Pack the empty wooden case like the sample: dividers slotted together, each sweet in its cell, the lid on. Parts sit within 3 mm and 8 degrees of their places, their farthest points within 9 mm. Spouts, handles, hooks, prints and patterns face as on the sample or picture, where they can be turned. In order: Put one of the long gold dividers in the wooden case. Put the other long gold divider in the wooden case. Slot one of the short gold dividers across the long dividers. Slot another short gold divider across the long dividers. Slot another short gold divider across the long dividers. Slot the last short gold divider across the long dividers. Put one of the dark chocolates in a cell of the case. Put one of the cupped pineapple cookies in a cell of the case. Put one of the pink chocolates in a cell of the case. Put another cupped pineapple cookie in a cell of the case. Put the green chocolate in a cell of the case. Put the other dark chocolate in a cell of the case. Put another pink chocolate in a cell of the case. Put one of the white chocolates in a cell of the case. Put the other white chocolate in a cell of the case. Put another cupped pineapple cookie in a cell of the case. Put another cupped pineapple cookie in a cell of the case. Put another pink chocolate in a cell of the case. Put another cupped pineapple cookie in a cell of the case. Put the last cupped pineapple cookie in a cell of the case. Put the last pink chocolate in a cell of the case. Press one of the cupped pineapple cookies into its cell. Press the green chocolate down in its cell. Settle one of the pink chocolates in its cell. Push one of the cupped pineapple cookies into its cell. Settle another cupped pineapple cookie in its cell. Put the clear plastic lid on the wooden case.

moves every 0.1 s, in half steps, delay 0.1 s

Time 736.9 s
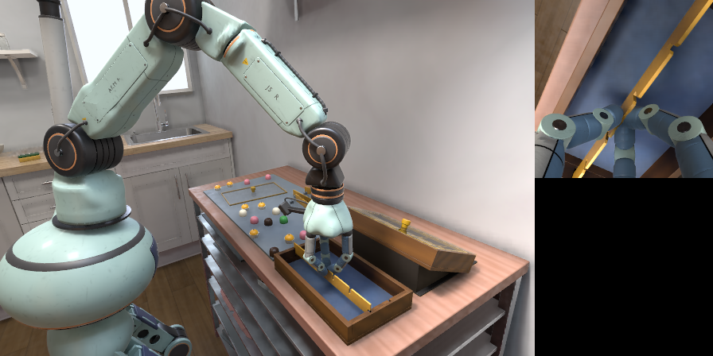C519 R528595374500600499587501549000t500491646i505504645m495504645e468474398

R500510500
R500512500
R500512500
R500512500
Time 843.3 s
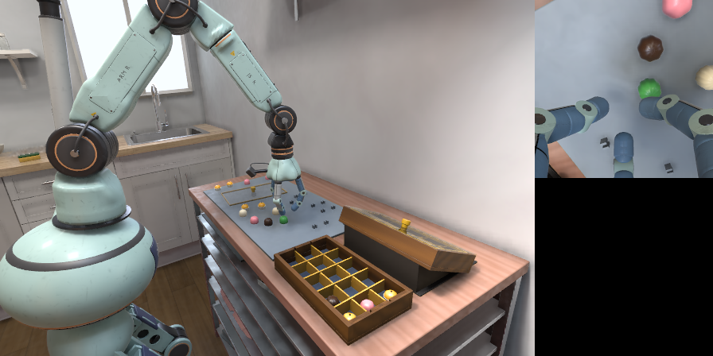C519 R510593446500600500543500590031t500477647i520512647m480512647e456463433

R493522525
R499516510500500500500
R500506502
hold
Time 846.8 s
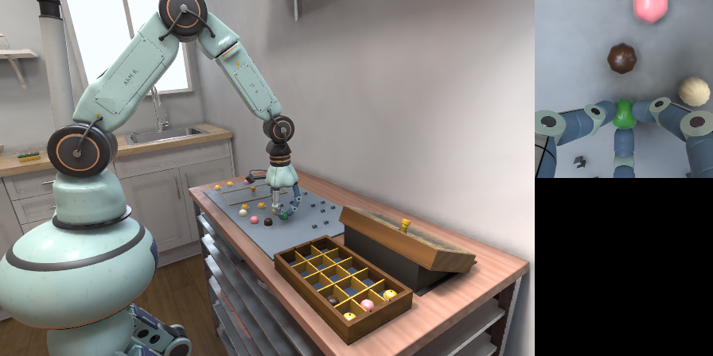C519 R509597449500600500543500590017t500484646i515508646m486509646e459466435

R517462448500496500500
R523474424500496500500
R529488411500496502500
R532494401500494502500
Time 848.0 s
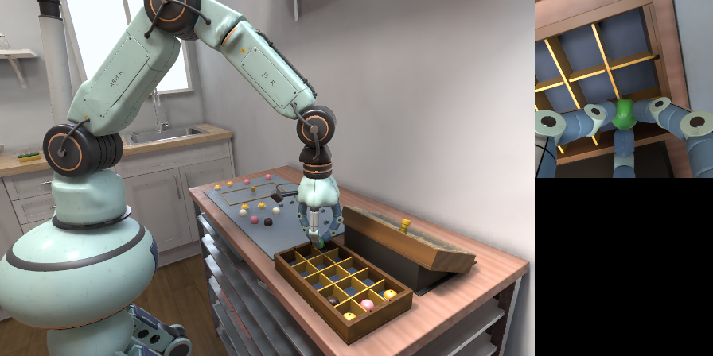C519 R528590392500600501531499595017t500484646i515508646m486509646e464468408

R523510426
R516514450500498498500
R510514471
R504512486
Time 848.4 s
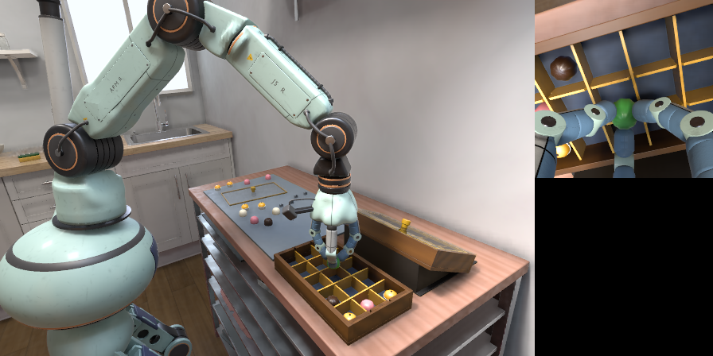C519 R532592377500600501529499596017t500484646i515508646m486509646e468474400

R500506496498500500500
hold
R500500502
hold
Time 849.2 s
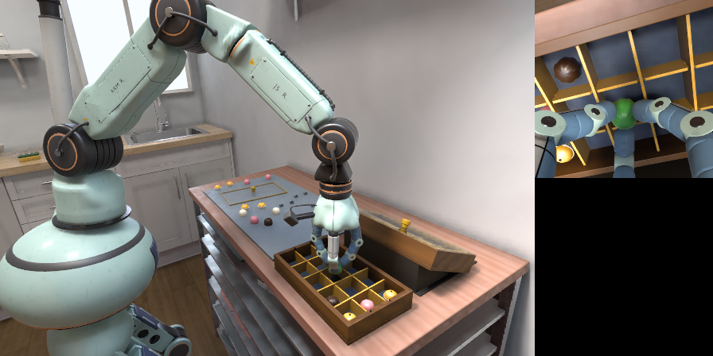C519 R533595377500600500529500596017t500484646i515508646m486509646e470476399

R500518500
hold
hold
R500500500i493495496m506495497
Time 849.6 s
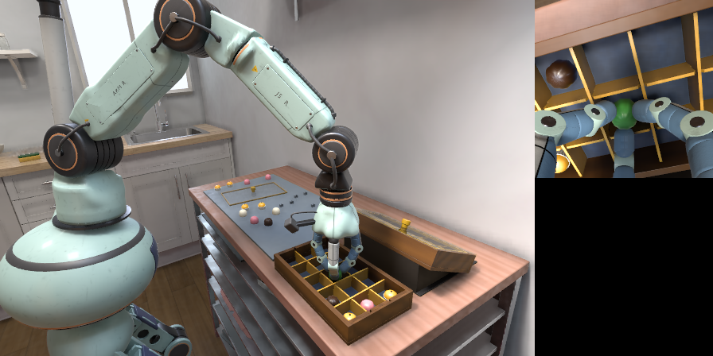C519 R533598377500600500529500596017t500484646i515508646m486509646e471478399

hold
Rt500504498i494496497m504496498
Rt500501499i498499499m502499499
Rt500499500i501501500m499501500
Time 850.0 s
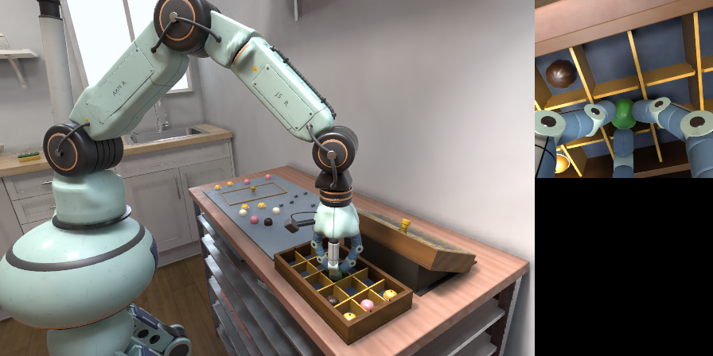C519 R533598377500600500529500596017t500484647i515508646m485508646e471478399

Rt500497500i503502500m498502500
Rt500495500i505503500m496503500
Rt500494500i506503500m495503500
Rt500496500
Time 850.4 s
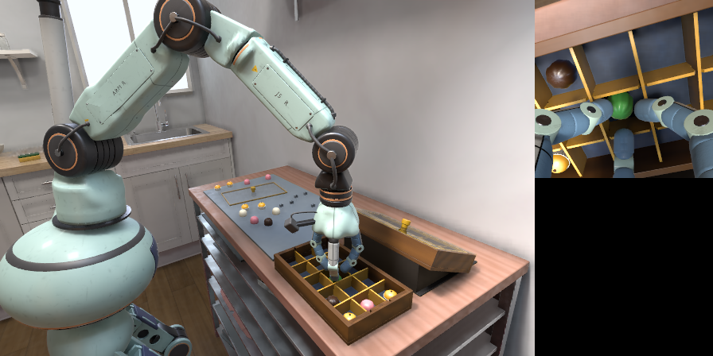C519 R533598377500600500529500596024t500480647i517510646m483510646e471478399

Ri504502501m496503500
R500500500i503502501m496502501
R500492500i503502501m496502501
R500482504m496502501
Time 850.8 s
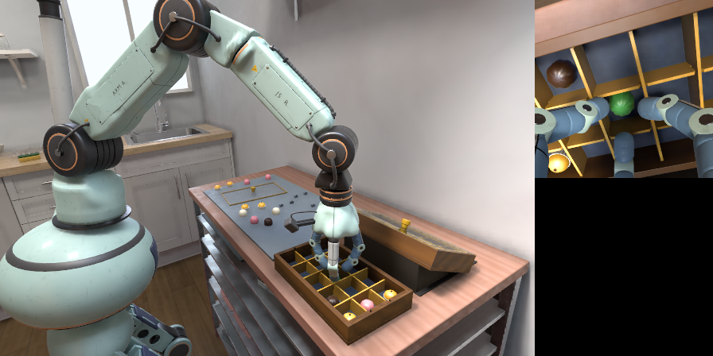C519 R533597377500600500529500596030t500477646i520511646m480512646e471478399

R494474515500502500500i500501500m499500500
R486472531500506500500i499500500m501499500
R474478551500510500500m502499500
R463486572500512500500i499499500
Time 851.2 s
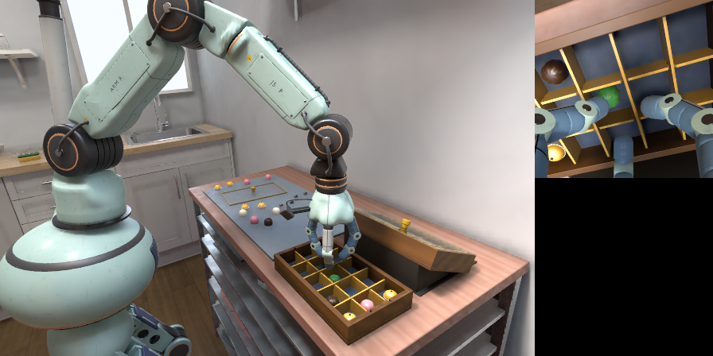C519 R529592383500600500534500594032t500477647i521512646m479512647e467472403

R457492587500514500500
R456496591500516500500
R454500595500518502500
R454500593500518502500
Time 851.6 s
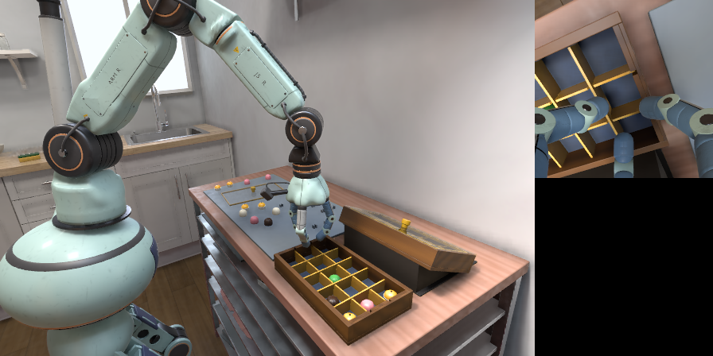C519 R521590401501600499543500590031t500477647i521512646m479512647e462466411

R454500593502516500500
R452500595502516500500
R454500593500518500500
R454500591500518500500
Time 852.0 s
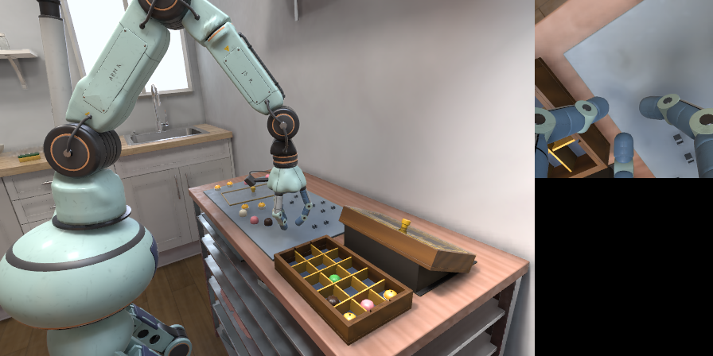C519 R509591424501600499556500583031t500477647i521512646m479512647e455460423

R454502591502516502500
R457504587502514502500
R462512576502512500500
R471520559502510500500
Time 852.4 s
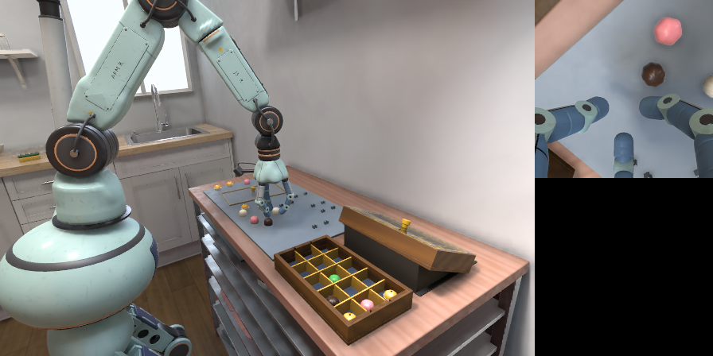C519 R501591441500600499564500577031t500477647i521512646m479512647e451458430

R484522534
R492520515
hold
hold
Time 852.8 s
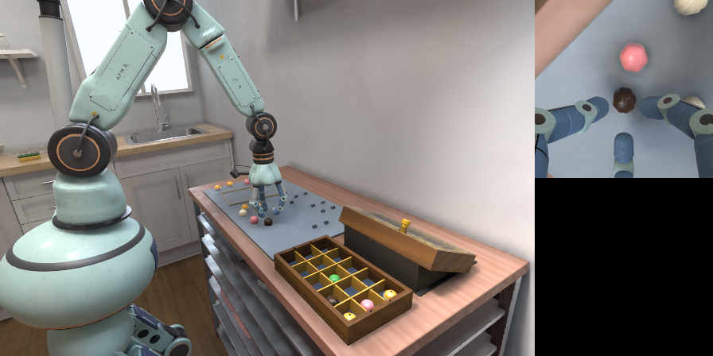C519 R497596448500600500567500575031t500477647i521512646m479512647e452460434

R500500500500500500500
hold
hold
R500508500
R500514500500498500500
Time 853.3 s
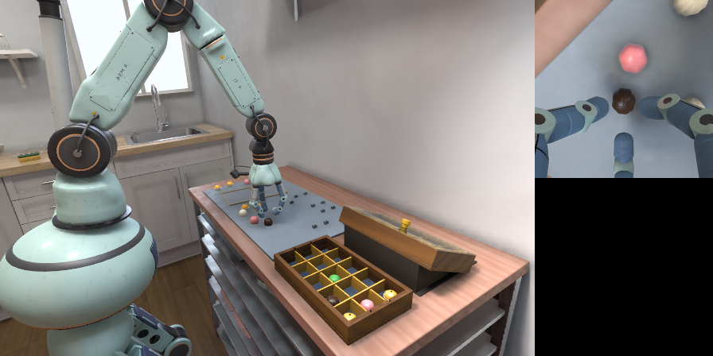C519 R497596448500600500567500575031t500477647i521512646m479512647e452461434

R500520500
R500524500
R500520500
R500514500
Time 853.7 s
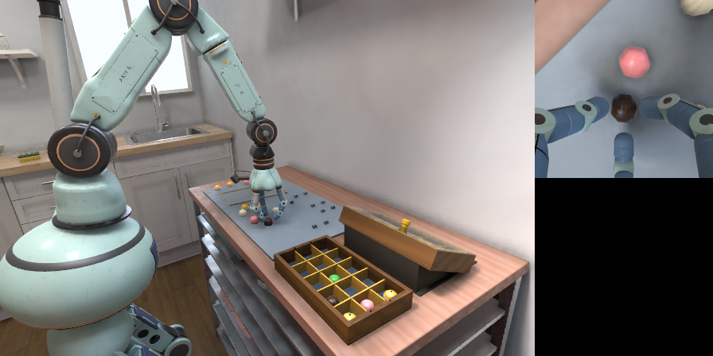C519 R497601448500600500566500575031t500477647i521512646m479512647e455463435

hold
hold
hold
Rt500505500i496498500m504498500
hold
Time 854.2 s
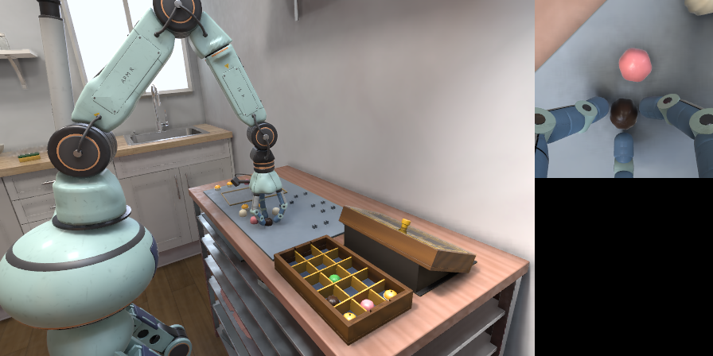C519 R497602448500600500566500575031t500477647i521512646m479512647e456464435

Rt500505500i496498500m504498500
Rt500505500i496498500m504497500
Rt500505500i496498500m504497500
Rt500505500i496497500m504497500
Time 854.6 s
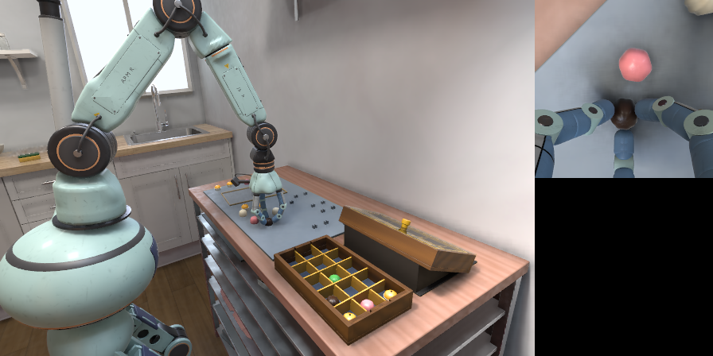C519 R497602448500600500566500575021t500482647i516510647m484510647e456464435

Rt500501499i499499499m502499499
Rt500504498i495497497m506497497
Rt500506496i492495495m509495495
Ri492496496m508495496
Rt500506497i493496497
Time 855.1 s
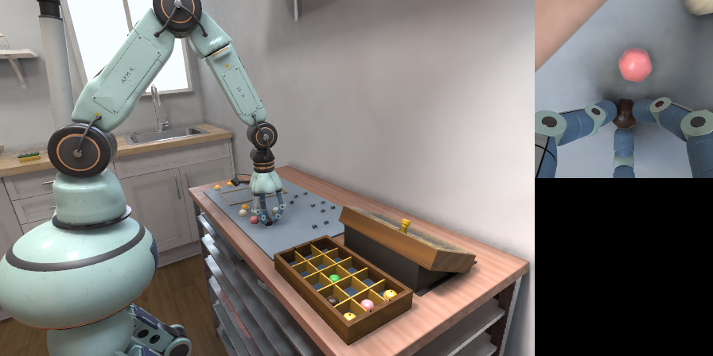C519 R497602448500600500566500575017t500484646i515508646m485509647e456464435

hold
hold
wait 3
R500496500
R500486500
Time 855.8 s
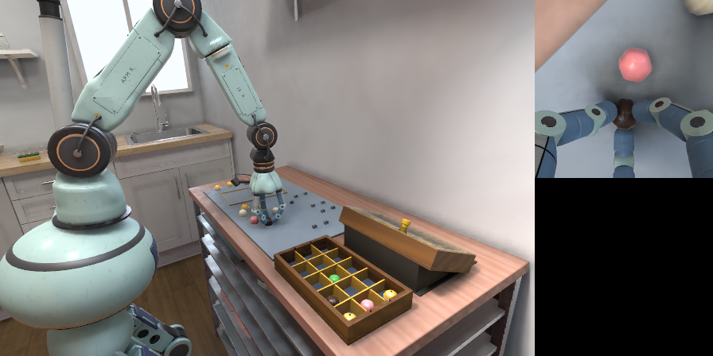C519 R497602448500600500566500575017t500485646i515509646m485508647e456464435

R502470496
R507456489500502500500
R520454472500506500500
R534462450500510500500
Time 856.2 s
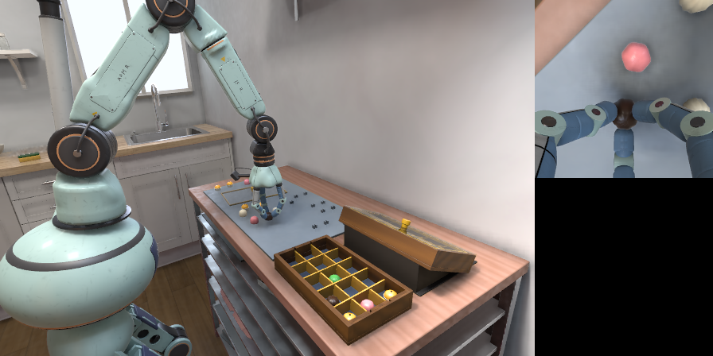C519 R499594446500600500567500574017t500485646i515509646m485508647e451459432

R549476431500512500500
R560488419500516502500
R563496415500518500500
R563500413498516500500
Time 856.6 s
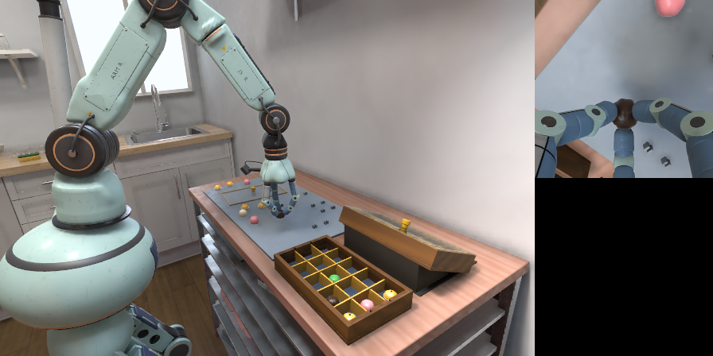C519 R508590433500600501573500568017t500485646i515509646m485508647e454460426

R561502413498516500500
R564500409498518500500
R563500411498518498500
R563502415498516498500
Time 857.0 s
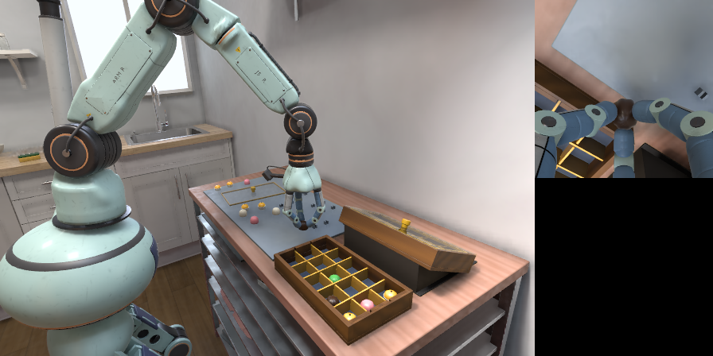C519 R522589413499600500582500558017t500485646i515509646m485508647e461465417

R558506421500514500500
R549510431500512500500
R534512450498510498500
R520514472
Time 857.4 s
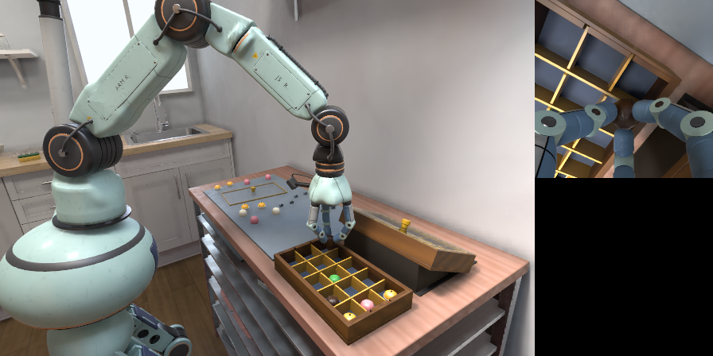C519 R535591396499600501587500549017t500485646i515509646m485508647e469473409

R509512489
hold
R500502500
hold
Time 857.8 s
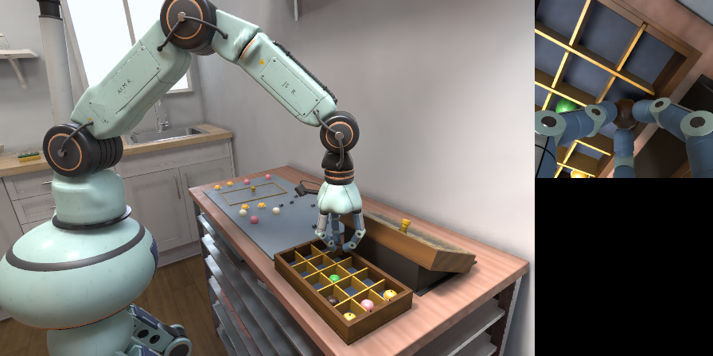C519 R538593392500600500588500547017t500485646i515509646m485508647e471476407

hold
R498510502
R498520502
R498522502
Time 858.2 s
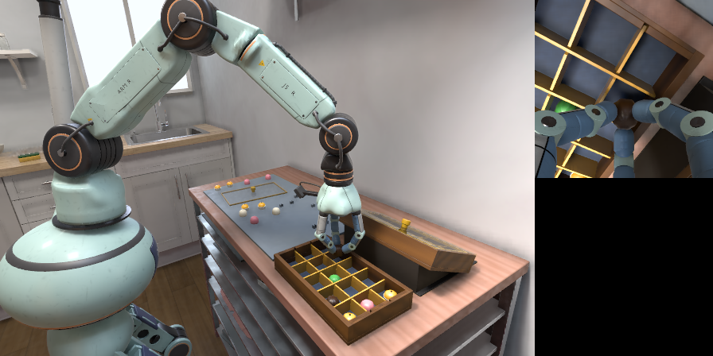C519 R537595392500600500588500547017t500485646i515509646m485508647e471477407

R500516500
R500508500
hold
hold
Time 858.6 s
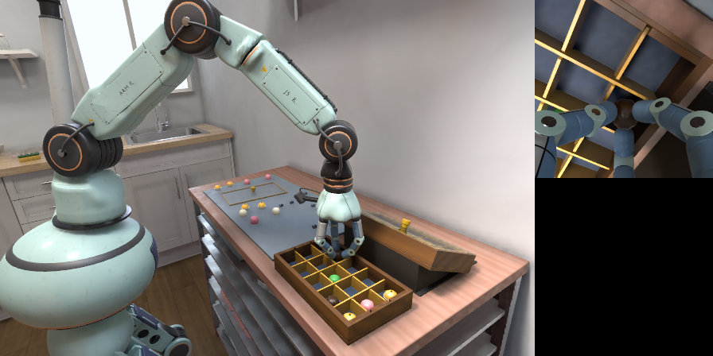C519 R537597392500600500588500547017t500485646i515509646m485508647e473478407

Rt500504499i495497498m506496497
Rt500501499i498499499m502499499
Rt500499500i501501500m499501500
Rt500497500i503502500m497502500
Rt500495500i504503500m496503500
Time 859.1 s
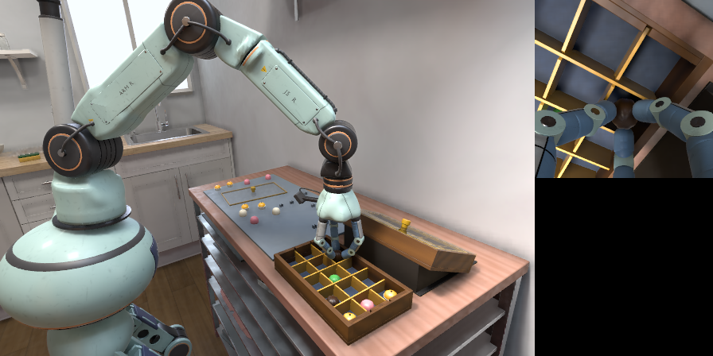C519 R537597392500600500588500547019t500484646i515509647m485509647e473478407

Rt500494500i505503500m495503500
Ri503502500
Rt500496500m498501500
Rt500496501
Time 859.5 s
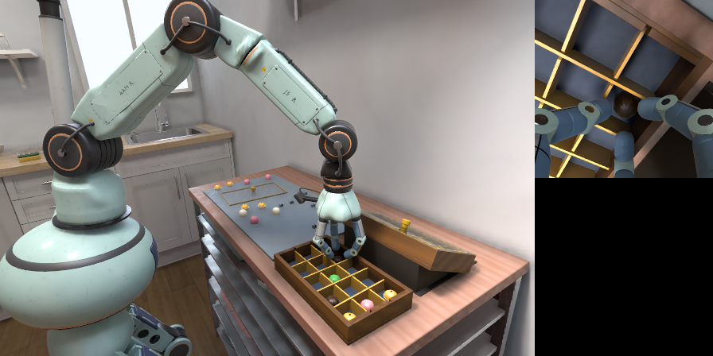C519 R537597392500600500588500547028t500479646i519512646m481512647e473478407

R500492500
R498482502
R491474511500502500500t500501500
R479472526500504500500
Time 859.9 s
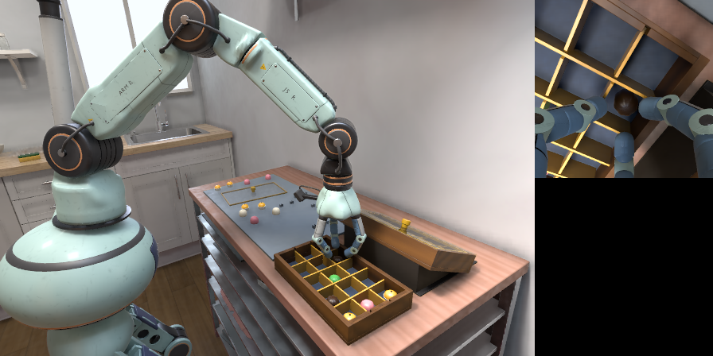C519 R537596392500600500588500547031t500476647i520512646m480512647e472477407

R462478546500508500500
R450486562500510500500
R439494571500512500500
R434498576500512502500
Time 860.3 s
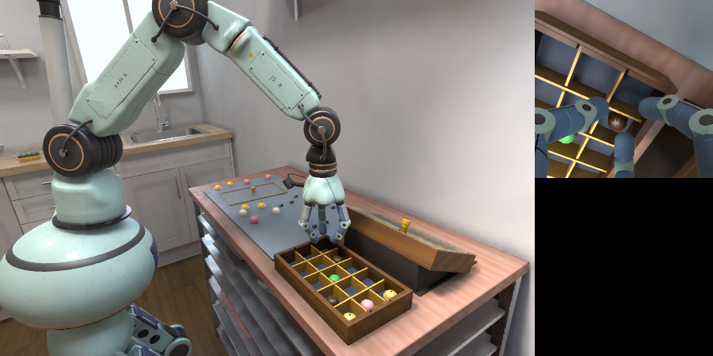C519 R529591402501600500591500542031t500477647i520512646m480512647e466470412

R432498580500512502500
R434498580502514500500
R434500580502514500500
R432500580500514502500
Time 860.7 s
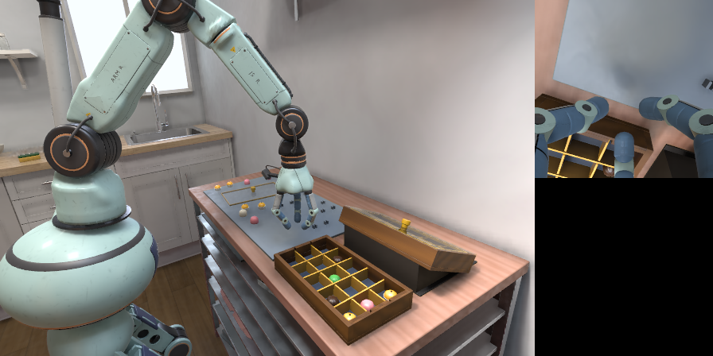C519 R515590419501600500594500533031t500477647i520512646m480512647e458462420

R434500580500514502500
R434500578502512500500
R434502576502512500500
R439504573500512500500
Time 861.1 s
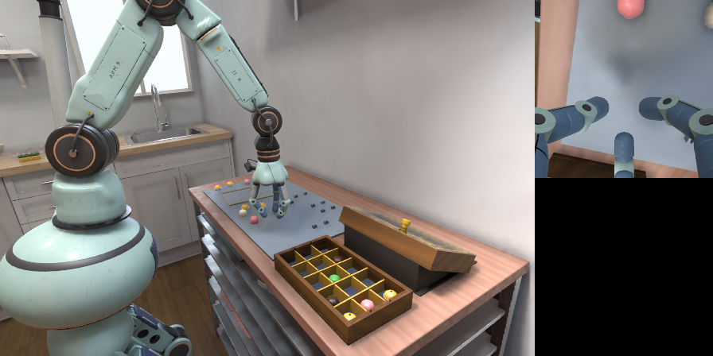C519 R498591439501600500598499522031t500477647i520512646m480512647e448456430

R448512564500510502500
R460520547502506502500
R476522527
R490518513
